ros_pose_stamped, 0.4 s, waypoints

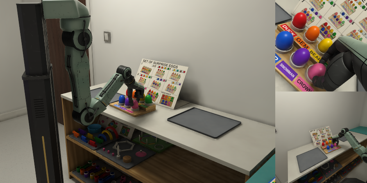R 417 244 829, 1 1 -100, 77 63 1, 22, tips 19 26 148, 21 80 149, 8 54 76, -14 51 67. Camera 45 -1455 1468, 21 93 -31, 97 -23 -1
pose: {position: {x: 0.4172, y: 0.2442, z: 0.8285}, orientation: {x: 0.429, y: 0.903, z: 0.005, w: 0.003}}
gripper: {position: 0.0219}
thumb: {thumb_x: 0.0193, thumb_y: 0.0262, thumb_z: 0.1479}
index: {index_x: 0.0206, index_y: 0.0804, index_z: 0.1491}
middle: {middle_x: 0.0080, middle_y: 0.0539, middle_z: 0.0761}
ring: {ring_x: -0.0135, ring_y: 0.0507, ring_z: 0.0674}

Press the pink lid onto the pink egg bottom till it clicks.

pose: {position: {x: 0.4170, y: 0.2440, z: 0.8315}, orientation: {x: 0.428, y: 0.904, z: 0.000, w: -0.001}}
gripper: {position: 0.0065}
thumb: {thumb_x: 0.0214, thumb_y: 0.0453, thumb_z: 0.1443}
index: {index_x: 0.0231, index_y: 0.0636, index_z: 0.1448}
middle: {middle_x: 0.0080, middle_y: 0.0534, middle_z: 0.0764}
ring: {ring_x: -0.0135, ring_y: 0.0505, ring_z: 0.0677}
